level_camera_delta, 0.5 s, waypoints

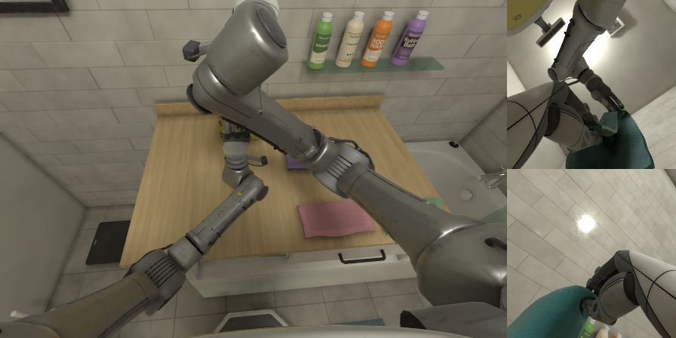R 1 168 510, 7 61 79, 5 -79 61, 5, tips 17 43 133, 25 65 135, 7 62 135, -11 58 131. L -29 341 478, -7 -70 71, -6 71 70, 0, tips 17 -40 136, 25 -55 136, 7 -54 137, -11 -51 132. Base. Head -5 52. Camera 1590, 2 79 61, 100 -2 0

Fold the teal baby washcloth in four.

R500500500500500500495t500509497i499491497m500497499r500501500 L500500500t502480493i497512496m499507497r500500500 B500500500
